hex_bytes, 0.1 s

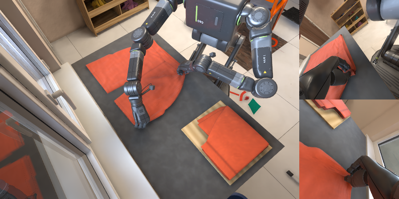R -119 992 435, -19 98 -9, 49 2 -87, 0, tips 15 39 125, 21 53 126, 3 49 126, -12 47 122, -28 49 109. L 147 993 757, -1 100 1, 63 1 -77, 0, tips 15 -57 119, 21 -69 125, 4 -72 125, -12 -64 121, -28 -70 110. Base. Camera 1009, -7 86 51, 100 8 0

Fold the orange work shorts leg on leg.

7FC7F87E7800800800FFF8008008008008008008008008008008008008008008007FC7FD7F9800800800FFF800800800800800800800800800800800800800800800800800800
